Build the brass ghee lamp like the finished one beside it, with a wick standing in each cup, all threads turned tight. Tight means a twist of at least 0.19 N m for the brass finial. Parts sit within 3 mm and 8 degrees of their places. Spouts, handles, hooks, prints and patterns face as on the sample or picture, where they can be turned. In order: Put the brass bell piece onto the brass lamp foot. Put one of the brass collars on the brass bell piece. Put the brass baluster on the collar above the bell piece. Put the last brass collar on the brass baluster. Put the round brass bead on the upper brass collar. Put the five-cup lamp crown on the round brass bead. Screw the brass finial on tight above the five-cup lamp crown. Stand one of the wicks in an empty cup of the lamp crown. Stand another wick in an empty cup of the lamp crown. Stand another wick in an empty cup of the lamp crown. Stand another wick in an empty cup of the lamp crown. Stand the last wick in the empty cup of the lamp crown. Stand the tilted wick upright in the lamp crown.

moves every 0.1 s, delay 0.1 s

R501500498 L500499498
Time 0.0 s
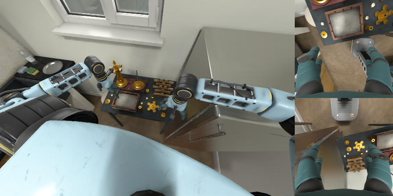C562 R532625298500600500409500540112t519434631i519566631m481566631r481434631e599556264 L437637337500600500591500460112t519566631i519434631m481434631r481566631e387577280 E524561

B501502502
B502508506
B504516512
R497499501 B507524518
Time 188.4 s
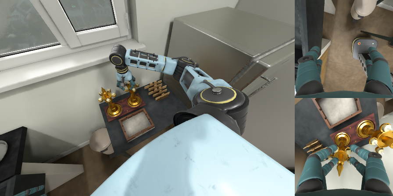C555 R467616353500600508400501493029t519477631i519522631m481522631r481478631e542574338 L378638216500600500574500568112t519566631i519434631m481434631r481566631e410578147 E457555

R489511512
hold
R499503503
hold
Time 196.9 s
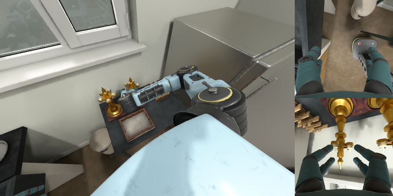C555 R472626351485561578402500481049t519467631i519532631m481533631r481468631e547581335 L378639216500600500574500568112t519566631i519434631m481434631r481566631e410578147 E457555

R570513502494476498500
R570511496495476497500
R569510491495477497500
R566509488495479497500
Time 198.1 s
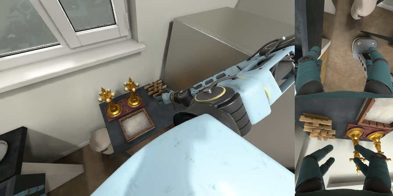C555 R519633345454570554424500435049t519467631i519533631m481533631r481467631e595538311 L377638217500600500574500568112t519566631i519434631m481434631r481566631e409578148 E457555

hold
hold
hold
hold
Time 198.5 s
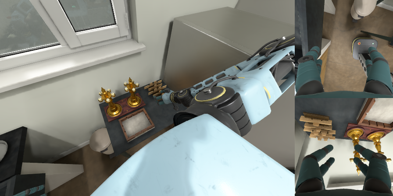C555 R519633345454570554424500435049t519467631i519533631m481533631r481467631e595538311 L377638217500600500574500568112t519566631i519434631m481434631r481566631e409578148 E457555

hold
hold
hold
hold
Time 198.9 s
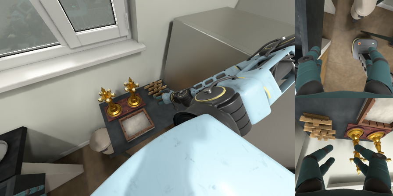C555 R519633345454570554424500435049t519467631i519533631m481533631r481467631e595538311 L377638217500600500574500568112t519566631i519434631m481434631r481566631e409578148 E457555

done
